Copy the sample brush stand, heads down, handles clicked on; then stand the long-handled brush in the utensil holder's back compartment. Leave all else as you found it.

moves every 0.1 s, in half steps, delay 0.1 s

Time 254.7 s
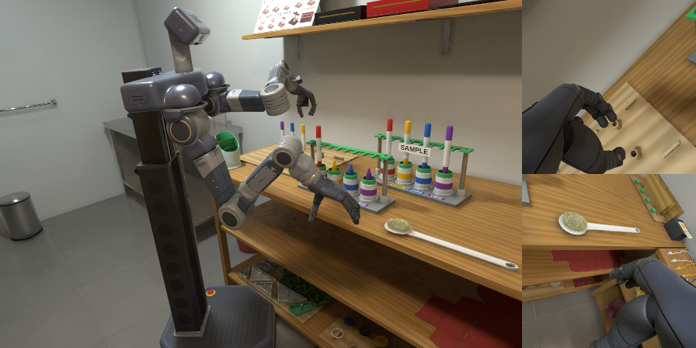C521 R538616462500600500600500492096t515488623i521606624m504606625r487607622l472604602e468620490 L544578644501600502414502449035t515478624i523428625m506428625r490460566l479461559e510546559

L487512609500472500500e544498578
L487512609500472500500e538496578
L486512607500474500500e533502584
L486512607500474500500e528508588
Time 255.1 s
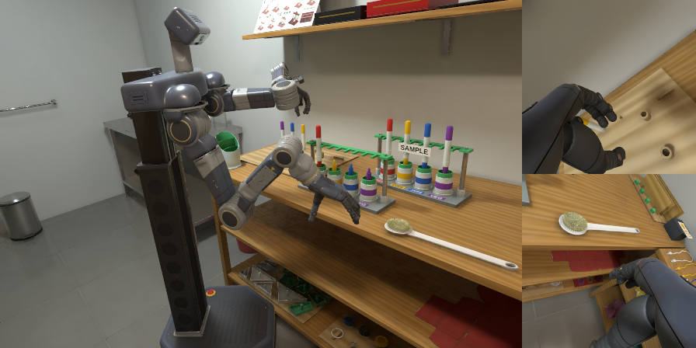C521 R538616462500600500600500492096t515488623i521606624m504606625r487607622l472604602e468619490 L541581668501600501427501432035t515478624i523428625m506428625r490460566l479461559e519545577

L487512609500474500500e522506587
L486512607500474500500e516510589
L486512607500474500500e511512585
L484512608502472499500e504512585
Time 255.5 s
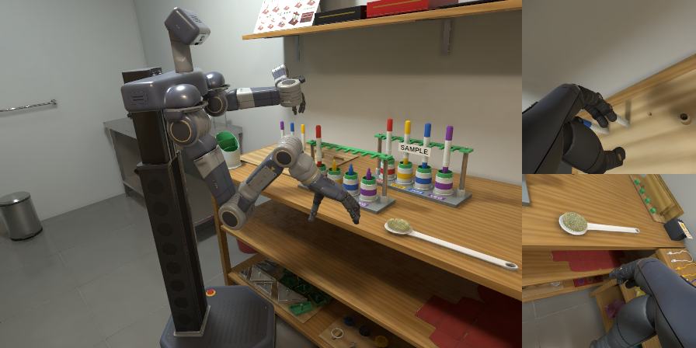C521 R538616462500600500600500492096t515488623i521606624m504606625r487607622l472604602e467619491 L539584692500600500441500419035t515478624i523428625m506428625r490460566l479461559e523547597

L484512608502472499500e498508585
L486510607500474500500
L488512607500478500500
L488518605502480499500
